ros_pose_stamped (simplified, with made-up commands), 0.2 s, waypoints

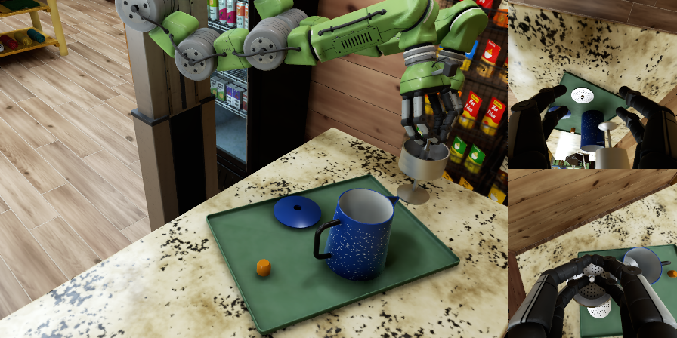R 736 -6 282, 51 -27 -82, -48 -88 0, 0, tips 18 -7 146, 18 5 146, -18 10 147, -18 -12 147. L 648 215 191, 3 -34 -94, 100 8 0, 77, tips 18 47 147, 18 -46 147, -18 -46 147, -18 46 147. Base. Camera 962 -796 730, -54 60 -59, 74 68 2
right_pose: {position: {x: 0.7360, y: -0.0060, z: 0.2815}, orientation: {x: 0.924, y: -0.234, z: 0.293, w: 0.073}}
right_gripper: {position: 0.0000}
right_thumb: {thumb_x: 0.0184, thumb_y: -0.0074, thumb_z: 0.1462}
right_index: {index_x: 0.0184, index_y: 0.0055, index_z: 0.1460}
right_middle: {middle_x: -0.0184, middle_y: 0.0098, middle_z: 0.1471}
right_ring: {ring_x: -0.0184, ring_y: -0.0119, ring_z: 0.1465}
left_pose: {position: {x: 0.6481, y: 0.2151, z: 0.1908}, orientation: {x: 0.667, y: 0.725, z: -0.117, w: 0.129}}
left_gripper: {position: 0.0773}
left_thumb: {thumb_x: 0.0184, thumb_y: 0.0469, thumb_z: 0.1469}
left_index: {index_x: 0.0184, index_y: -0.0464, index_z: 0.1469}
left_middle: {middle_x: -0.0184, middle_y: -0.0464, middle_z: 0.1469}
left_ring: {ring_x: -0.0184, ring_y: 0.0464, ring_z: 0.1469}
base: {forward: 0.0000, left: 0.0000, turn_left: 0.000}

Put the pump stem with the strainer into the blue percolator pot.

right_pose: {position: {x: 0.7306, y: -0.0287, z: 0.3277}, orientation: {x: 0.928, y: -0.218, z: 0.293, w: 0.069}}
right_thumb: {thumb_x: 0.0184, thumb_y: -0.0049, thumb_z: 0.1452}
right_index: {index_x: 0.0184, index_y: 0.0016, index_z: 0.1441}
right_middle: {middle_x: -0.0184, middle_y: 0.0037, middle_z: 0.1448}
right_ring: {ring_x: -0.0184, ring_y: -0.0058, ring_z: 0.1443}
left_pose: {position: {x: 0.6483, y: 0.2153, z: 0.1908}, orientation: {x: 0.667, y: 0.725, z: -0.117, w: 0.129}}
left_gripper: {position: 0.0779}
left_thumb: {thumb_x: 0.0184, thumb_y: 0.0472, thumb_z: 0.1461}
left_index: {index_x: 0.0184, index_y: -0.0474, index_z: 0.1463}
left_middle: {middle_x: -0.0184, middle_y: -0.0474, middle_z: 0.1463}
left_ring: {ring_x: -0.0184, ring_y: 0.0475, ring_z: 0.1463}
base: {forward: -0.0001, left: 0.0000, turn_left: 0.000}
